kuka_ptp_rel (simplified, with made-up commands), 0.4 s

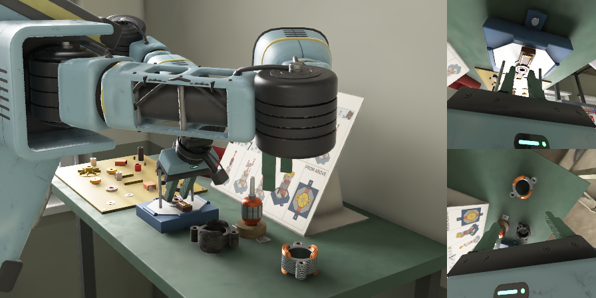R joints 117 69 -83 124 -88 95 -65, 415 -319 161, 0 0 -100, -87 -50 0, 94. L joints 122 -14 -114 83 97 -96 0, 395 -36 47, 4 50 -86, -100 10 1, 26. Torso joints 381. Base. Camera -297 -1055 500, 60 75 -28, 78 -63 0

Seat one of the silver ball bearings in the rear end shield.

R: PTP_REL {A1 -0.01, A2 -0.03, A3 0.00, A4 -0.10, A5 0.00, A6 0.00, A7 -0.07}
L: PTP_REL {A1 -0.69, A2 -0.14, A3 -0.43, A4 -0.43, A5 -0.50, A6 0.39, A7 -0.12}
L: GRIP(15.5)
